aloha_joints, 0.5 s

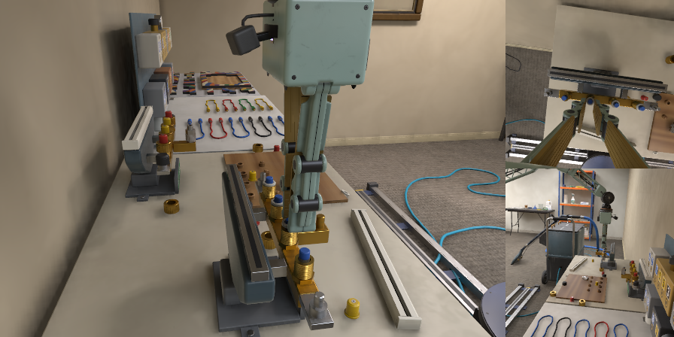R joints -16 61 63 0 56 16, 995 274 156, 0 0 -100, 0 -100 0, 19. Torso joints 191. Base. Camera 1117 659 379, -15 -91 -39, -99 16 1
[-0.277, 1.060, 1.100, -0.001, 0.986, 0.279, 0.11, 0.191, 0.000, 0.000, 0.000]

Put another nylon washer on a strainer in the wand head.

[-0.277, 1.063, 1.102, -0.001, 0.978, 0.279, 0.19, 0.191, 0.000, 0.000, 0.000]
